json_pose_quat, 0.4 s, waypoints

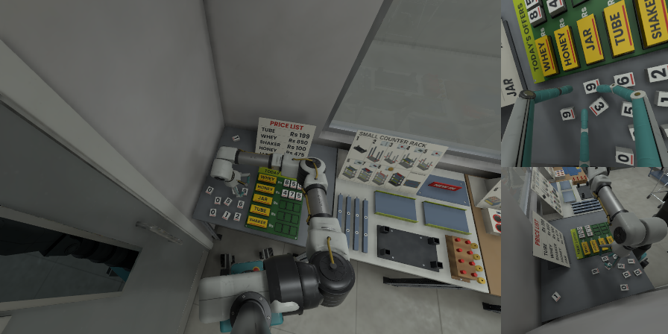R 491 -19 61, 12 -28 -95, -39 87 -30, 56, tips 0 -34 200, 30 17 200, -30 17 200. Base. Camera 44 -13 1154, 45 -5 -89, -12 -99 0
{"arm": {"position": [0.491, -0.019, 0.061], "rotation": [0.029, -0.207, 0.966, -0.149], "gripper": 0.056, "thumb": [0.000, -0.034, 0.200], "index": [0.030, 0.017, 0.200], "middle": [-0.030, 0.017, 0.200]}, "base": [0.000, 0.000, 0.000]}

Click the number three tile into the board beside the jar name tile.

{"arm": {"position": [0.496, 0.009, 0.043], "rotation": [0.011, -0.065, 0.984, -0.163], "index": [0.030, 0.018, 0.200], "middle": [-0.029, 0.018, 0.199]}}
